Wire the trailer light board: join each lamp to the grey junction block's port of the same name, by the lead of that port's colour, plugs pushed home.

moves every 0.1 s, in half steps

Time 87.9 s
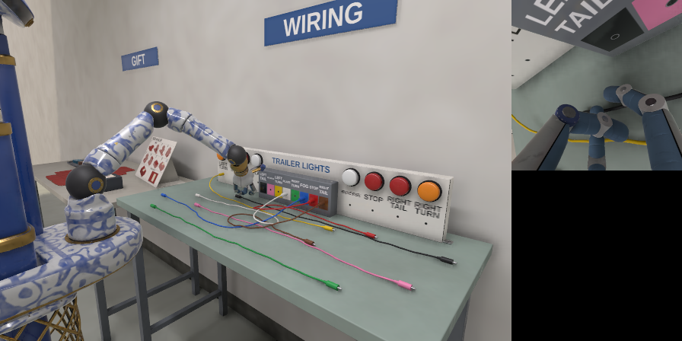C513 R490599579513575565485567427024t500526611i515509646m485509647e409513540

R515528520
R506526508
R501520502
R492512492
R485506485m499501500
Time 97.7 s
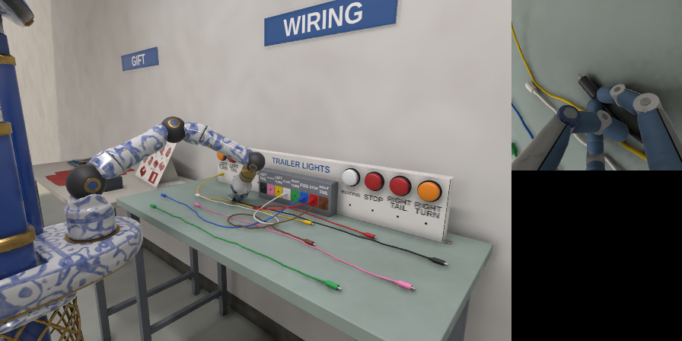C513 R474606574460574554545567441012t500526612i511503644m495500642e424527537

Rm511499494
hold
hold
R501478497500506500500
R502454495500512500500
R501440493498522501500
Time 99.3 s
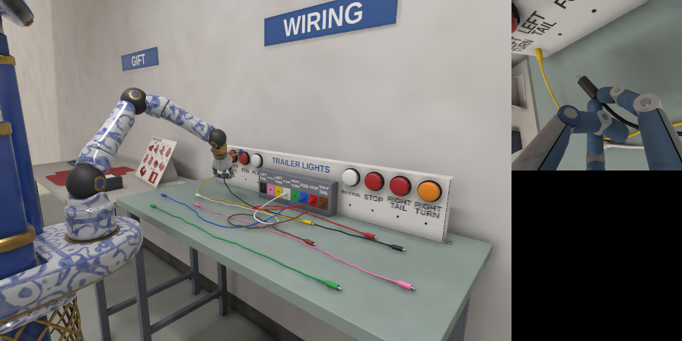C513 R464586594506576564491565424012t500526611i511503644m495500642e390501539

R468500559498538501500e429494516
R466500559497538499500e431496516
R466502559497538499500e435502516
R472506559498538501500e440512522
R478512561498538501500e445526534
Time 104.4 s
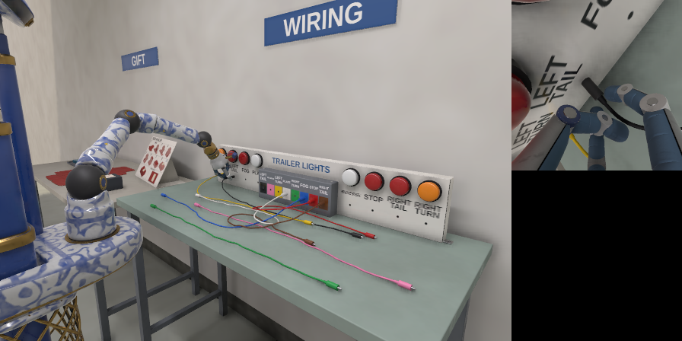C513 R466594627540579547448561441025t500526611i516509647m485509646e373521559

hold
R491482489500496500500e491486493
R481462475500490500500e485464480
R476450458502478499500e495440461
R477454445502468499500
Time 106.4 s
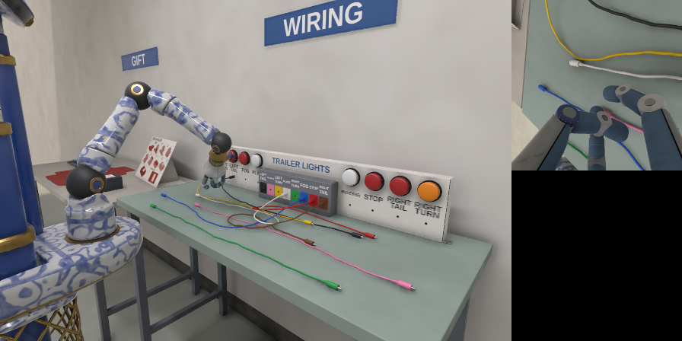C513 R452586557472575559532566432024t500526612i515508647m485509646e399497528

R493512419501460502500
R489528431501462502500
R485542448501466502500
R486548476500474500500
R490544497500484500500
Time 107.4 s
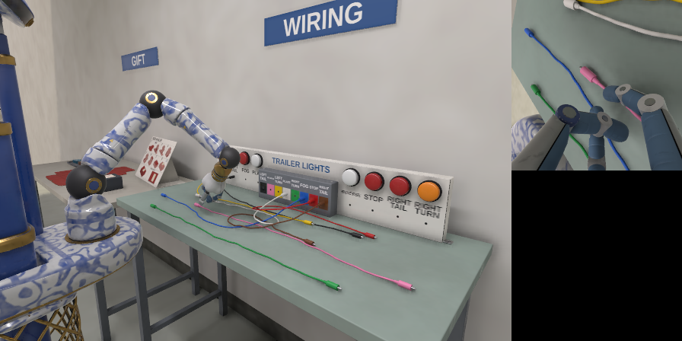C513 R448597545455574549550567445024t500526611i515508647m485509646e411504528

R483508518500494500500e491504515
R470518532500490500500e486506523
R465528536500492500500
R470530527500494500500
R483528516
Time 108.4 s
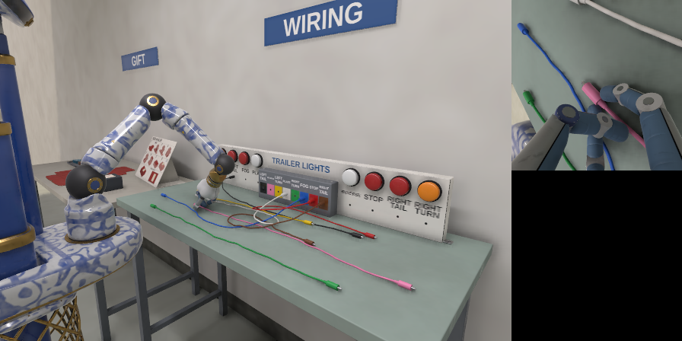C513 R441605552452574546554567449021t500526612i514505646m486505646e409506533

Ri491502501m510502501
Ri474491483m526491483
Ri475491483m524491483
Ri481494486m519494486
Ri482499489m518499489
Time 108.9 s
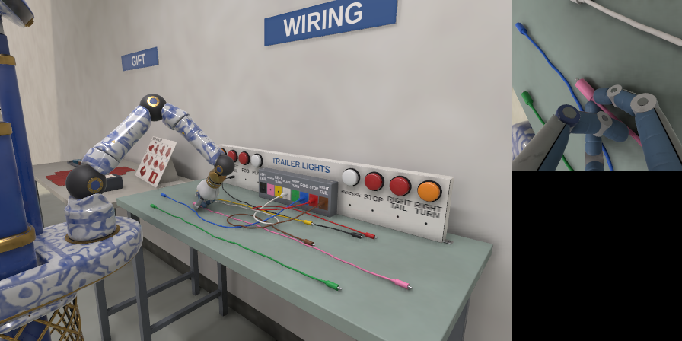C513 R440606552452574546554567449012t500526612i509500643m492499643e409507534

hold
hold
hold
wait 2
R500480500500504500500
R500460500500512500500
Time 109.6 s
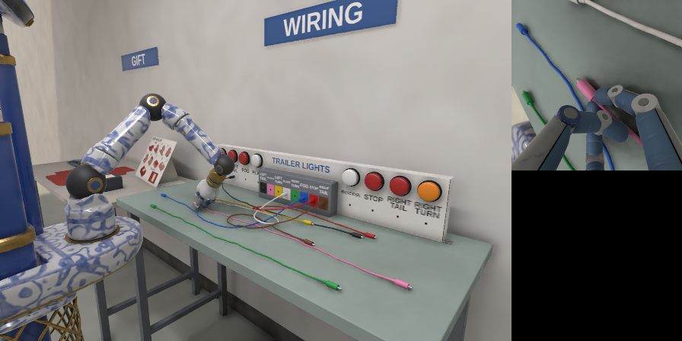C513 R441604552452575546553567448012t500526611i509501643m492500643e408506533

R497450499500522500500
R497452497500530500500
R497452497500536500500
R497450499501538502500e451458470
R497450499499538503500
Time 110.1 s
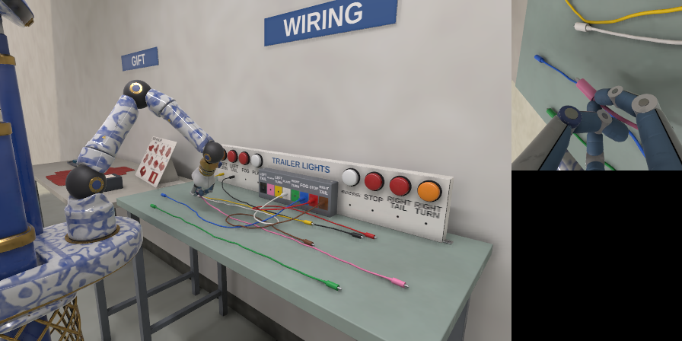C513 R440591552467575558537567435012t500526612i508501643m493501643e397494525

R498452501498536501500
R500452500500536500500
R506454498500536500500
R516458498498536501500
R526464500498536501500
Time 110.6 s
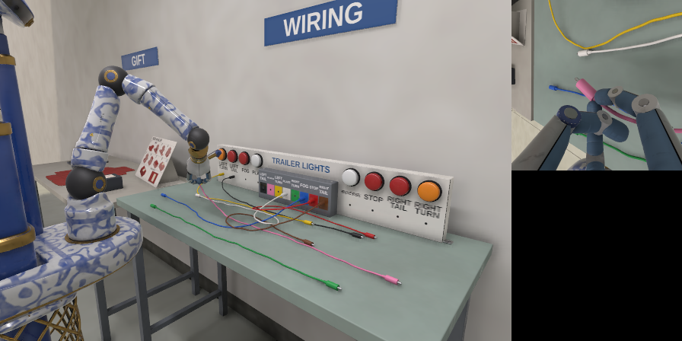C513 R442579552487575565513566426012t500526611i508501643m493501643e384484513

R535478501500538500500
R541490500500538500500
R546500501499538498500e491498504
R545506503499538498500
R544510501500538500500
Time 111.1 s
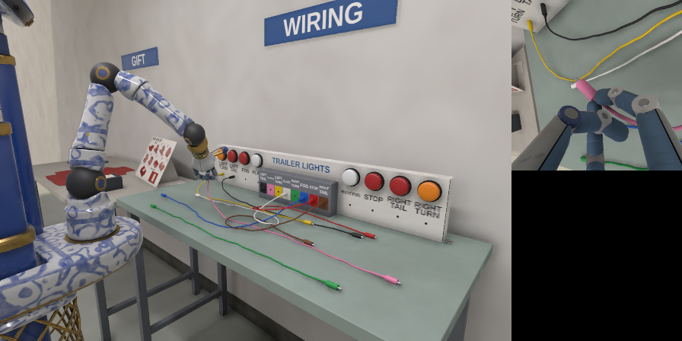C513 R454577553510575565488566426012t500526612i508501643m493501643e381483510

R545510499498536501500
R546510501497536499500
R545510503499538498500
R542508502500538500500
R544508501500538500500
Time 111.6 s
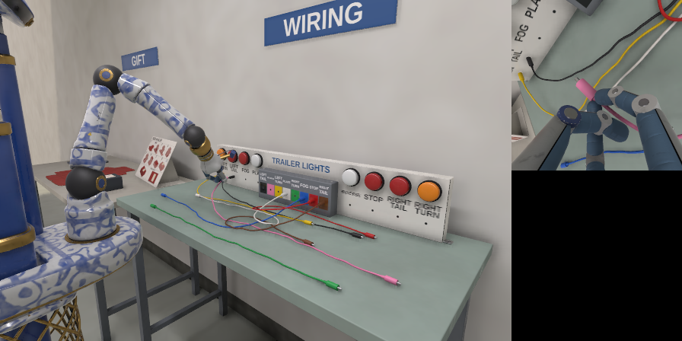C513 R466579552530576557463565434012t500526611i508501643m493501643e381484515

R545510503499538498500
R549510504499534498500
R564514502499524498500e524532557
R583518503500514500500
R595526504
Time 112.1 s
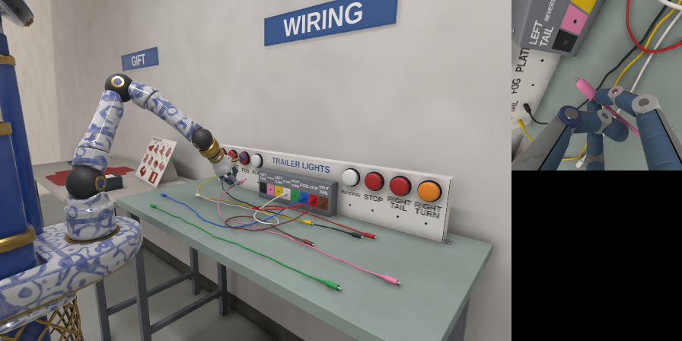C513 R482583553544576547448565444012t500526612i508501643m493501643e386491527

R594530509
R580536515
R561540522
R543538526499500498500
R527532524
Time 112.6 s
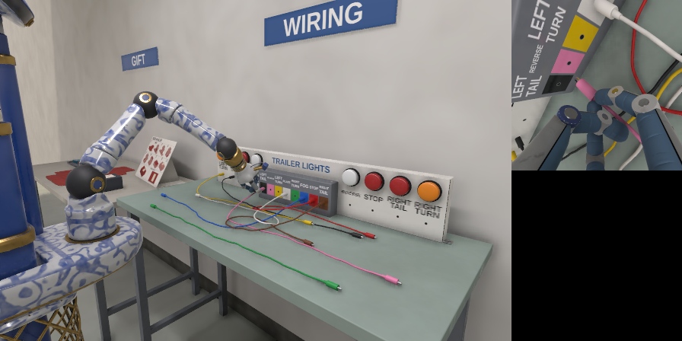C513 R501593557544577547447564445012t500526611i508501643m493501643e403505537

R514518514
hold
R500498500
hold
hold
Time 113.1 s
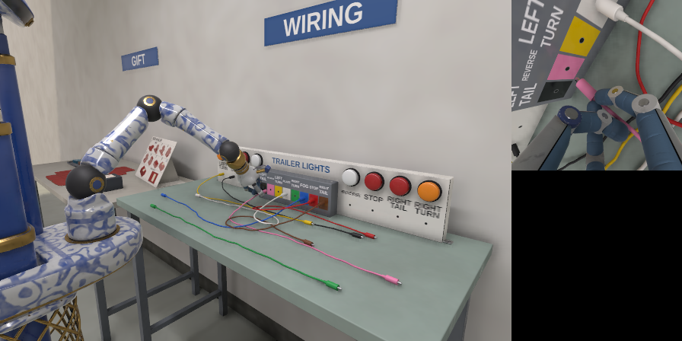C513 R503595559544576547447565445012t500526612i508501643m493501643e404507538

hold
R505498507497500503500
R511496511492500508500
R514496514490500508500
R512498513494500507500
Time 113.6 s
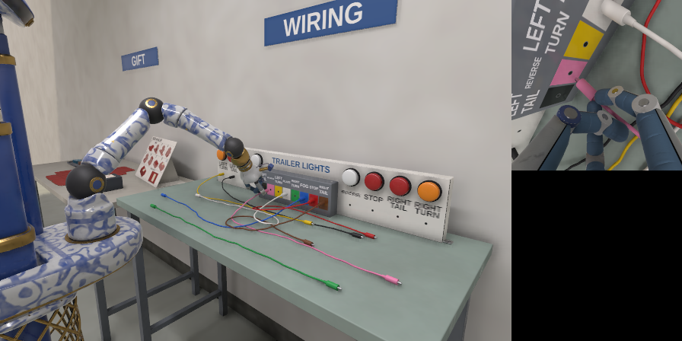C513 R505594561541580543445559442012t500526611i508501643m493501643e405510540

R510500513
R509502511
R506504510
R506502510
R509498511
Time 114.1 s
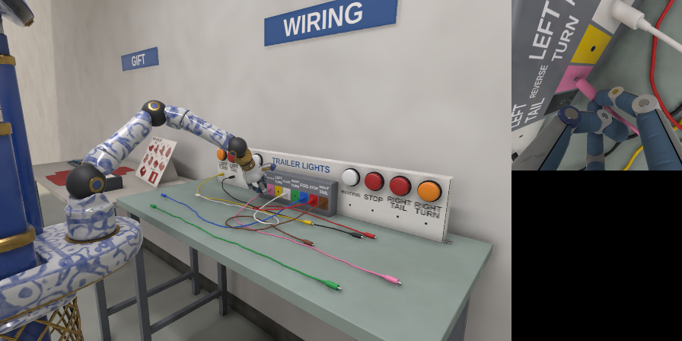C513 R507595564540581543444559441011t500526612i507503643m493502643e407512541

R512494513
R513492516
R516494517e506516508
R517496521
R515496522
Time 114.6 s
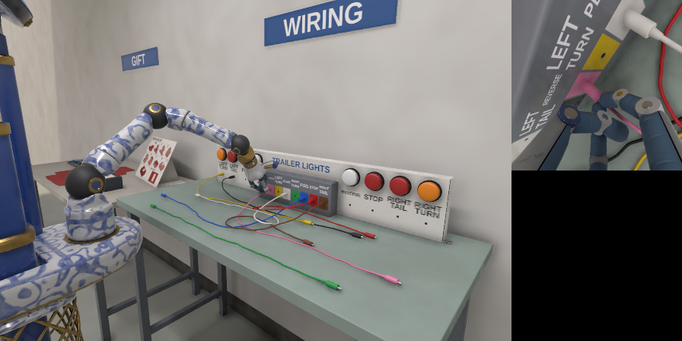C513 R510593566540581542444558441017t500526611i507509644m493509644e408515542

R515498520
hold
hold
hold
hold
R506508508t500500499
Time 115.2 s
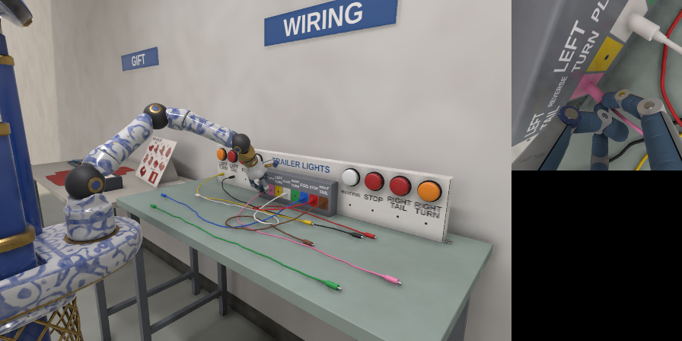C513 R510592567540582542444558441019t500526612i508511644m493510644e408515542

R499510503
R495510498
R493508494
R496506495
R497502499
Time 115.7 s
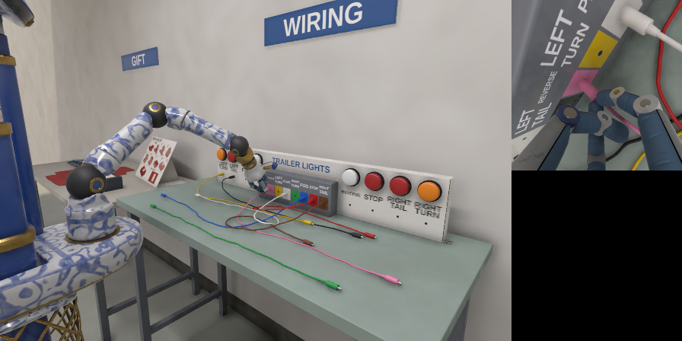C513 R509594565540581543444559441012t500526611i508503643m493503643e408513542

hold
Ri483497490
Ri502503499m497503500
Ri513508499m487508499
Ri512507498m488507498
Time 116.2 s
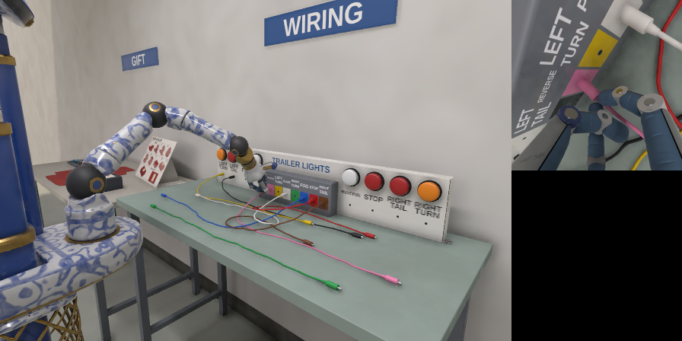C513 R509594565540581543444559442020t500526611i513507641m488506642e407513541

Ri513507499m486508500
Ri504502503m496503503
Ri498500505m501500505
Ri494497504m505498504
Ri495498503
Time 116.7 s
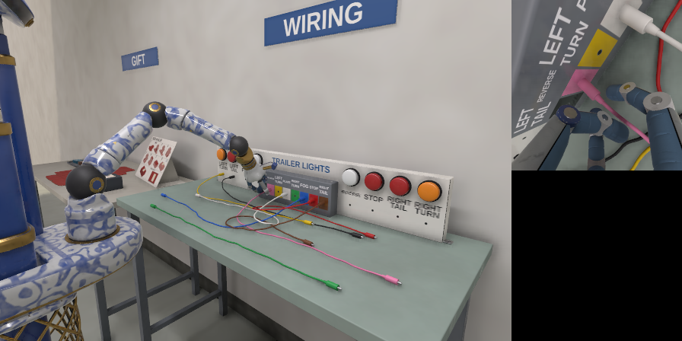C513 R509594565540581543444559442027t500526611i517509645m483509646e407513541

hold
Ri498500501
hold
hold
R492482490500496500500
R481462480500490500500
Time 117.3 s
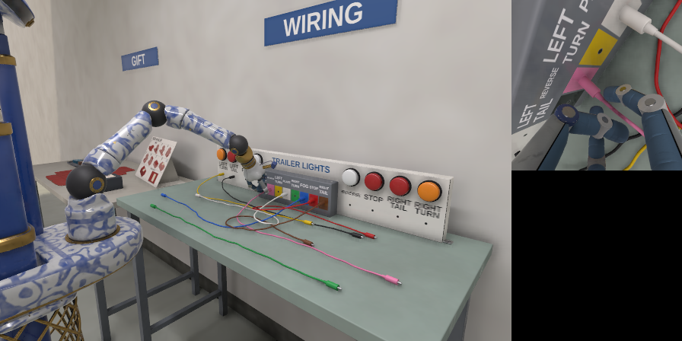C513 R507592564539581544445559440024t500526611i515509647m485508646e407512541

R464450470500480500500
R452450468502470499500
R438462469503464501500e481456465
R427478474503462501500
R421492481503460501500
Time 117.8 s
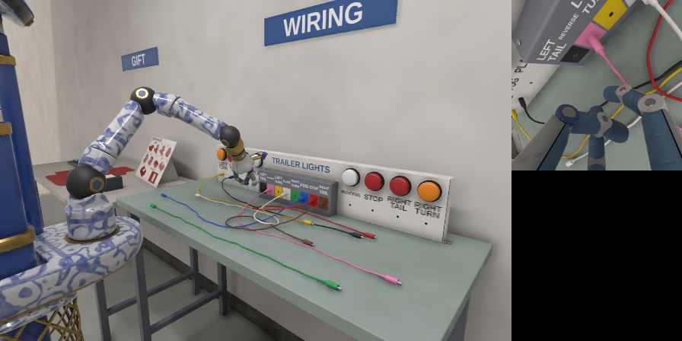C513 R492583557526580555464560429024t500526611i515509647m485508646e402501532

R417502482503460501500
R418506484503462501500
R416506485501462502500
R418504484501462502500
R418504484503460501500
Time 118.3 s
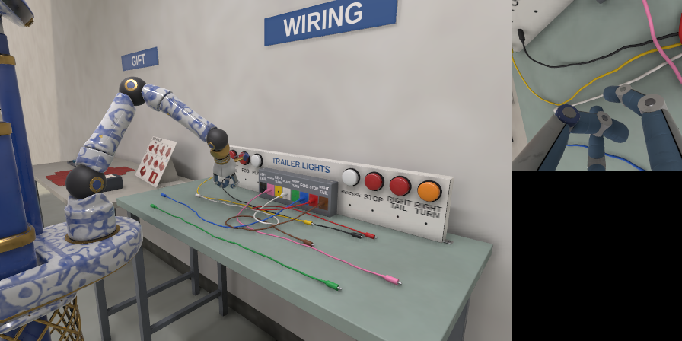C513 R470584553506579562490562422024t500526611i515509647m485508646e397493523

R418506484503460501500e486486482
R416506485501460502500e486488486
R417506487501462502500
R419504486503462501500
R418504484503460501500
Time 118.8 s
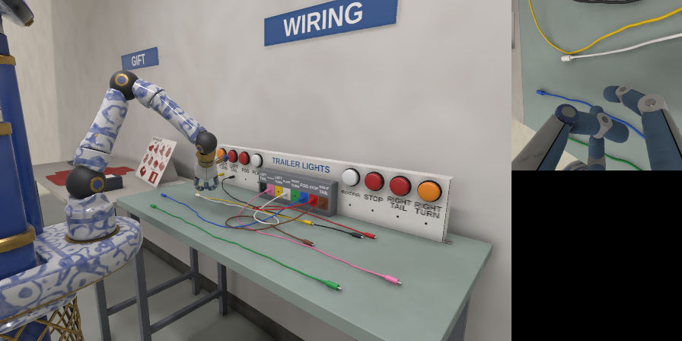C513 R447585549485577562517564425024t500526611i515509647m485508646e392488518

R419506486501460502500
R419506486501462502500
R416506485501462502500
R416506485503460501500
R417506487503460501500
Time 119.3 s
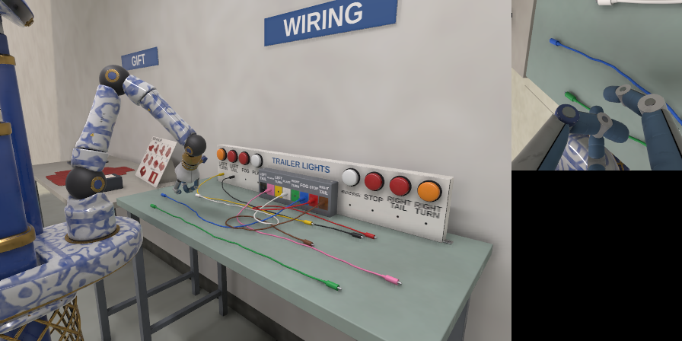C513 R425586545464576555541565436024t500526611i515509647m485508646e387485512

R419508488501460502500
R419512488501462502500
R429526495503464501500
R440540501503466501500
R462546507500476500500e513520549
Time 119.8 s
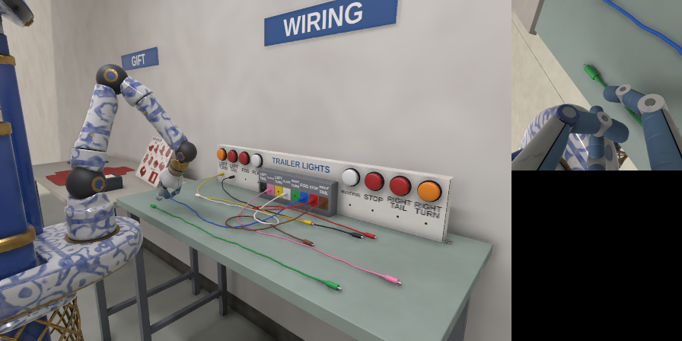C513 R406593543448575542558567454024t500526611i515509647m485508646e385484511

R480540508500486500500
R491524504
hold
R500500500
hold
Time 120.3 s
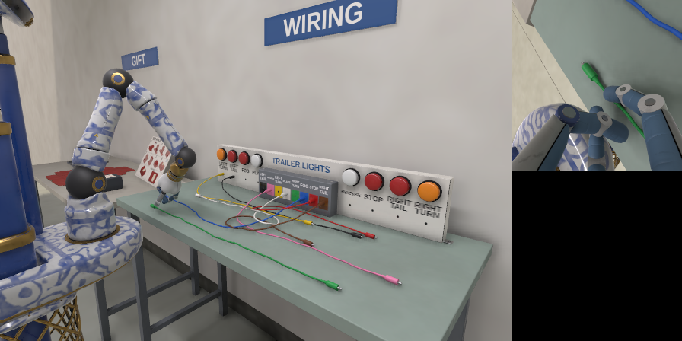C513 R404597544447575540560567456024t500526611i515509647m485508646e387487518

R497502503
R480510515500496500500
R464518528500494500500
R463524530500496500500
R469528524501498502500
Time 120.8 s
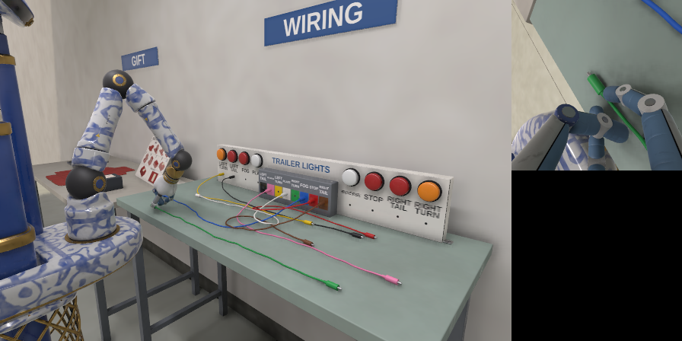C513 R397601549445575538561567458024t500526611i515509647m485508646e385487520

R482528514
R492524508500500500500
R496514502
Ri502504502m499504502
Ri503509504m498509504
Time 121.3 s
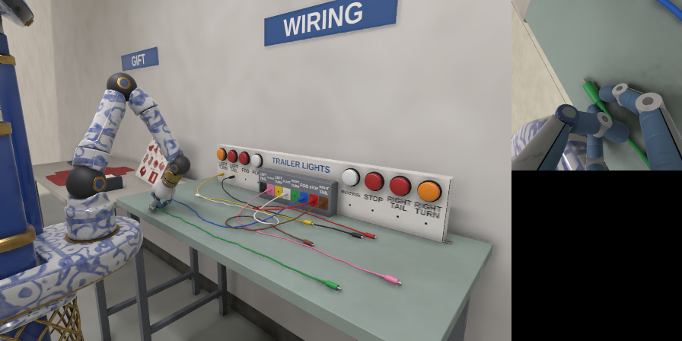C513 R396605550445574538561567458020t500526611i514504645m486504645e387489524

Ri505514504m497513505
Ri491503501m510503501
Ri474491483m525492484
Ri474491483
Ri479494485m520495486
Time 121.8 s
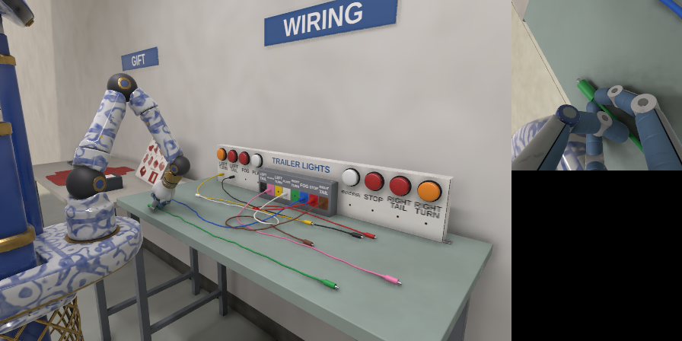C513 R395606550445574538561567458012t500526611i509500643m492500643e387490524

Ri481498488m519499489
hold
hold
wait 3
R500476500500504500500
R500452500500510500500
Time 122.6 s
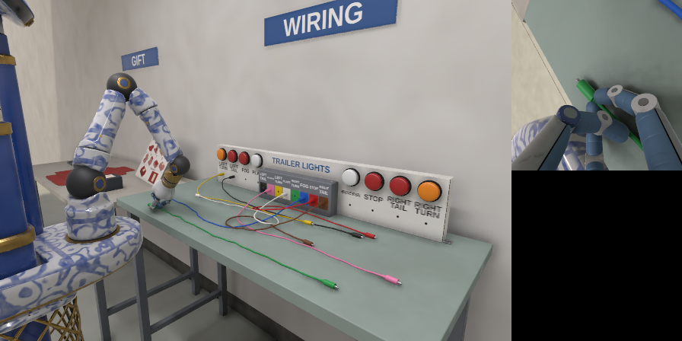C513 R396604550445574538561567457012t500526611i509500643m492500643e386488522

R498434496500522500500
R498426496500532500500
R498420496500536500500
R501422497498538501500
R516428496499538503500
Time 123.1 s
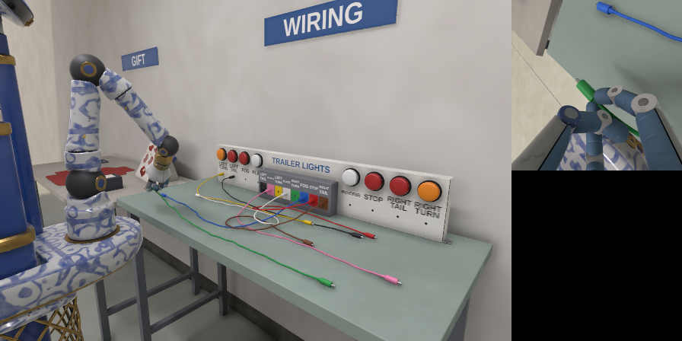C513 R396585550458575552547566442012t500526611i509500643m492500643e374478489

R532436493500538500500
R550458490500538500500e481508421
R564480487498538501500
R573496487498538501500
R575504487498538501500
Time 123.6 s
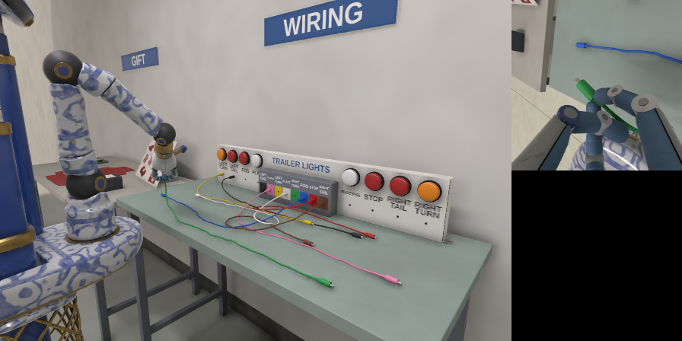C513 R410576548478575562524566429012t500526611i509500643m492500643e370479472

R573508487500538500500
R575510489500538500500
R575508487499538498500
R573508487497538499500
R573508487499538498500
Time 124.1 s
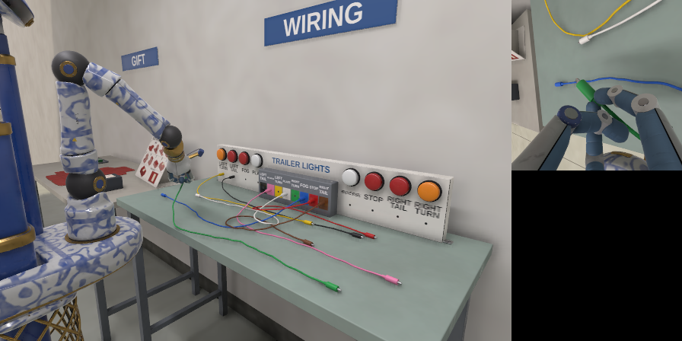C513 R430578544500576566498565424012t500526611i509500643m492500643e372479479

R575508489499538498500
R573508487500538500500
R573506487500540500500
R573506489499540498500
R573508489497538499500
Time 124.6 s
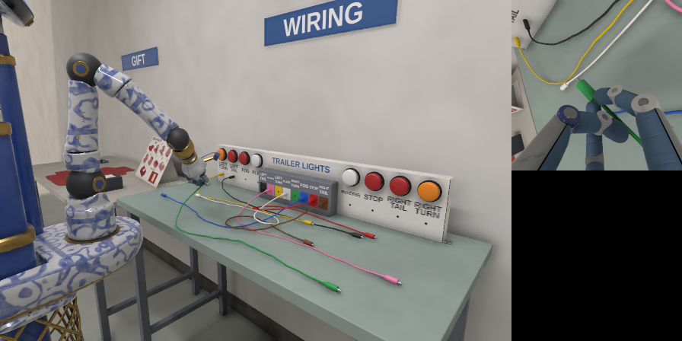C513 R451580541523576561472565430012t500526611i509500643m492500643e376479490

R573508489497538499500
R575508489499538498500
R573506489499538498500
R576508490500536500500e525516561
R586508488500526500500e542526576
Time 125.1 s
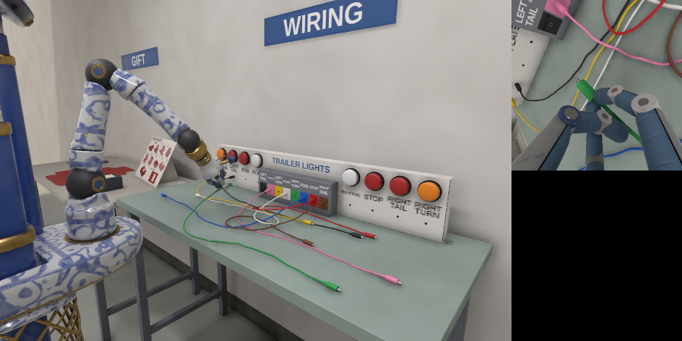C513 R471582538541577549450564442012t500526611i509500643m492500643e383482504

R596508486499514498500e560536577
R603510483e576546568
R605510483
R607510482
R605510483
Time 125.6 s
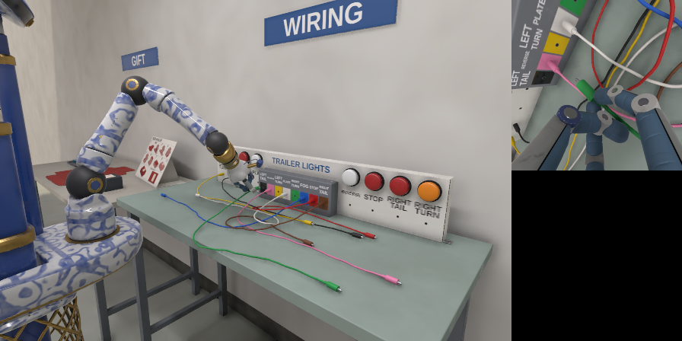C513 R498585533544577546446564445012t500526611i509500643m492500643e402494520

R604514485
R600520491
R584530504
R568536518
R547536524
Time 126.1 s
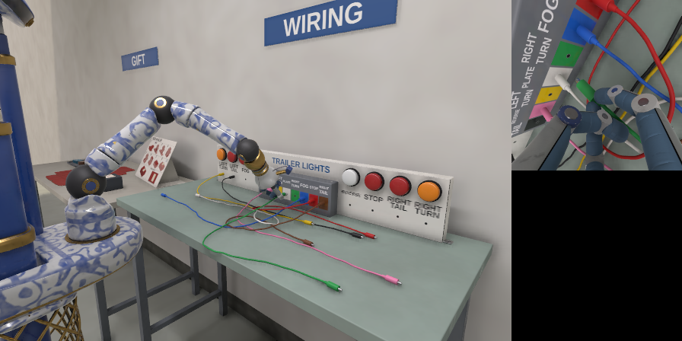C513 R522591533544577546446564445012t500526611i509500643m492500643e422510523

R529530523e523536514
R512516514e511520511
R505506507
hold
hold
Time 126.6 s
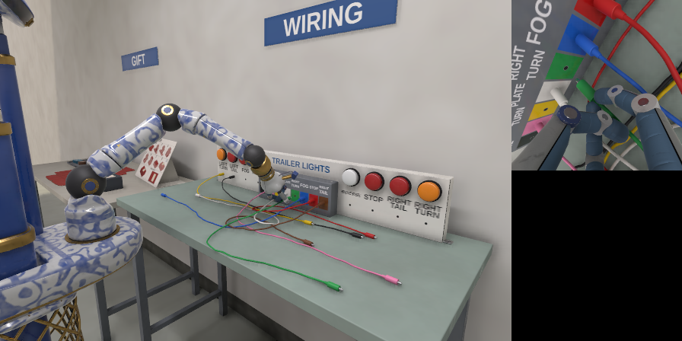C513 R526596536545576546447565445012t500526611i509500643m492500643e425515524

R505498507502502499500
R512496513
R514496514499502498500
R514496514499502498500
R512500513
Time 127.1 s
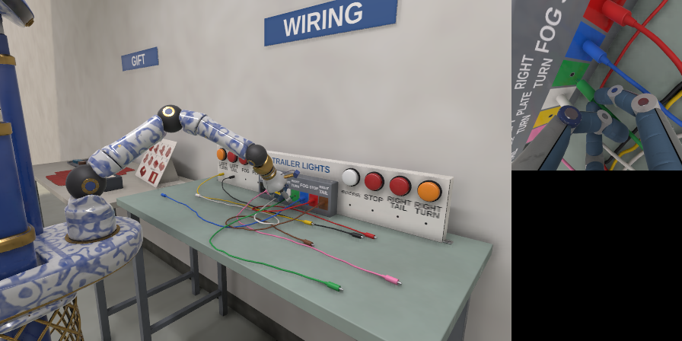C513 R529595539546576546446565446012t500526611i509500643m492500643e426516525

R509502511
R506504510
R506502510
R509498511
R512494513
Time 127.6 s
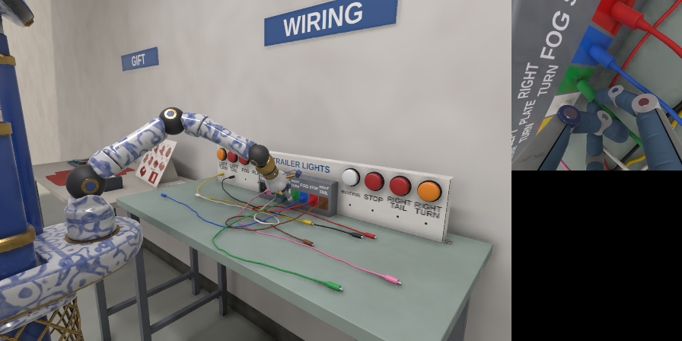C513 R531596541546576546446565446013t500526611i509502643m492501643e427518526

R513494516
R515494520
R518494523
R518496523
R512498519
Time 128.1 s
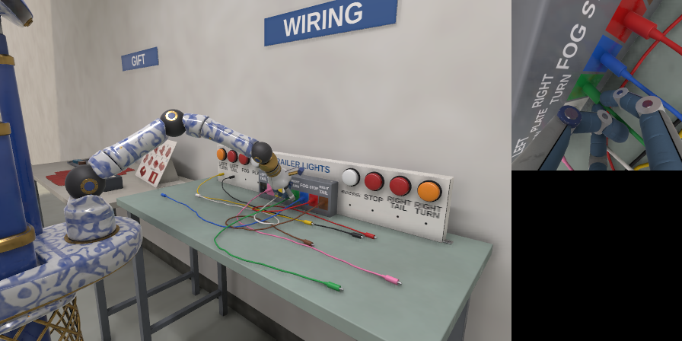C513 R533594543546576545446565446017t500526611i509509644m492509644e428520526

hold
hold
R507504512
R503506507
R500506504
R498506501
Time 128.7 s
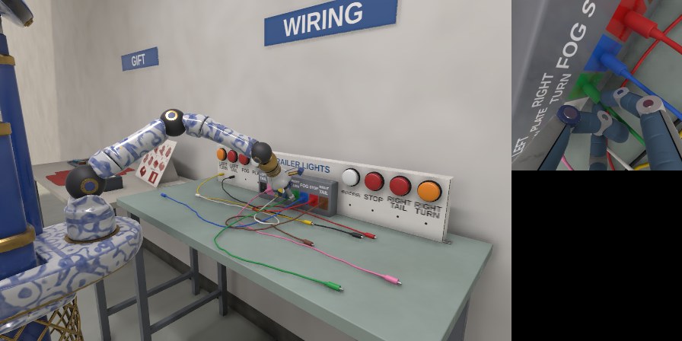C513 R533594543546576546446565446016t500526611i510507644m492507644e428520526

R495506498
R494504496
R495502498
hold
hold
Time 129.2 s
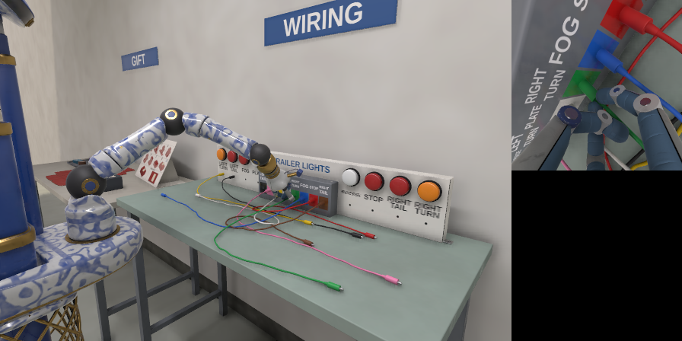C513 R532595543547576546446565447013t500526611i510502643m493502643e427519526

Ri498502497m499503499
Ri512507498m487508500
Rm488507499
Ri512507497m487507498
Ri504503502m496503502
Ri497501505m501501504
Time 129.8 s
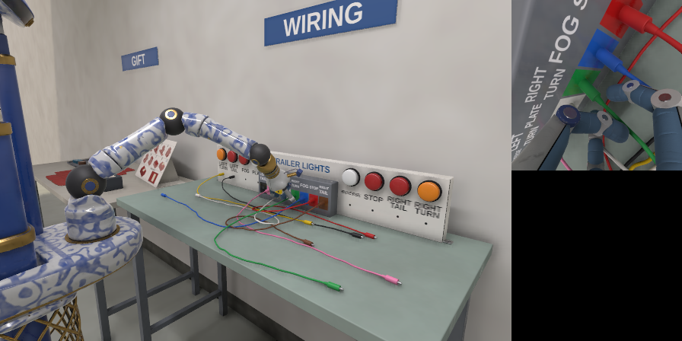C513 R532595542546576546446565447030t500526611i521509640m481509641e427519526

R499500498i492498504m504499505
Ri494499504m503499503
hold
hold
hold
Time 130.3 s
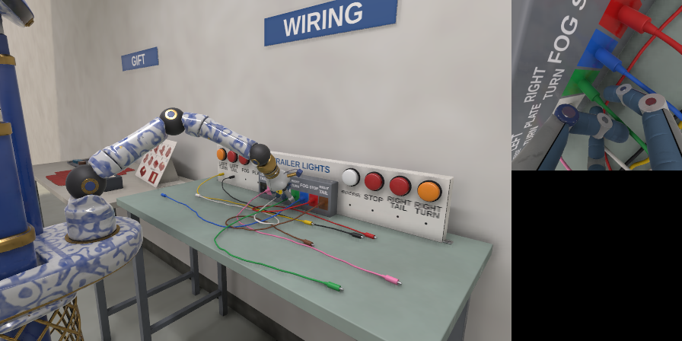C513 R532595542546576546446565447025t500526611i515509646m484508646e427519526

R490482491500496500500m501500500
R480462482500492500500
R463448478500480500500e482466483
R448448485500470500500e481462480
R435462501500464500500e480464482
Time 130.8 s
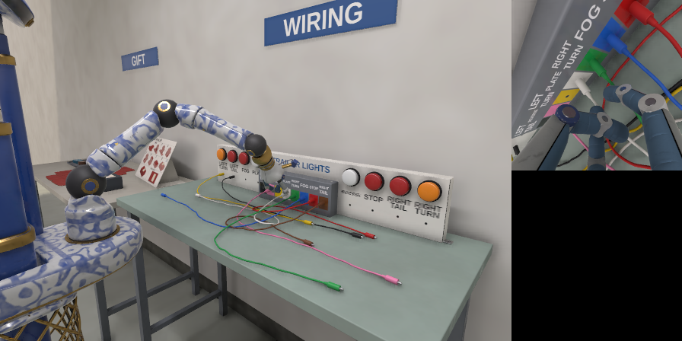C513 R523585539539575553456566439024t500526611i515509646m485508646e424512522

R425478518501460502500e478468488
R423494529501460502500e479476496
R424502536501462502500
R423504538501462502500
R423504538501460502500
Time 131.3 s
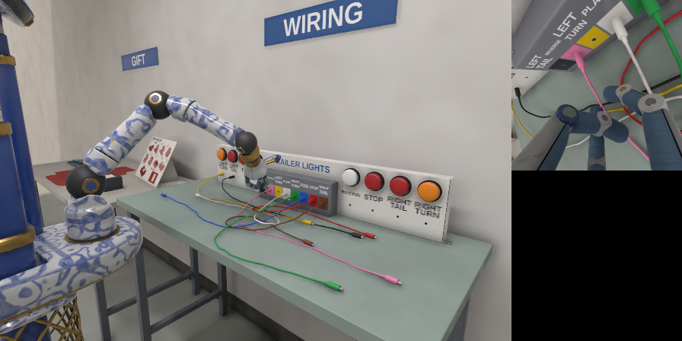C513 R502584547518575563479566428024t500526611i515509646m485508646e417504521

R423504538501460502500
R425504537500460500500
R423506538500460500500
R425504537501462502500e483494511
R425504537501462502500
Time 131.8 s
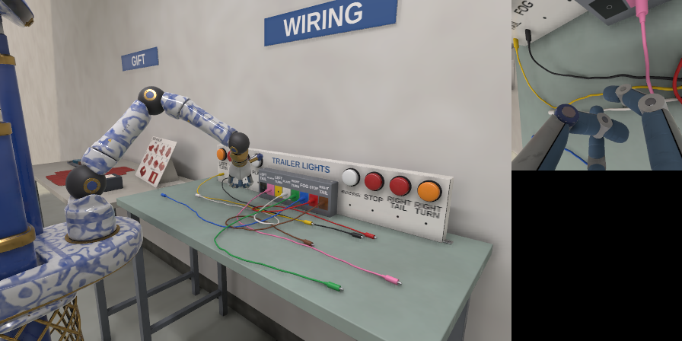C513 R482585557496575566505566425024t500526611i515509646m485508646e412501522

R425504539501462502500
R425504539500462500500
R423504538500460500500
R423504538501462502500
R426504537501462502500
